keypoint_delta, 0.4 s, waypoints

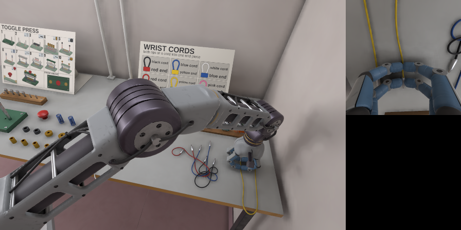R 272 624 420, 0 100 4, -97 0 23, 0, tips 18 -7 130, 18 6 130, -18 9 130, -18 -10 130. Camera 622, 2 67 74, 100 -3 0

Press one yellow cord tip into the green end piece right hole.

R500497500500499500500499500t500503498i500494497m500494497r500506497
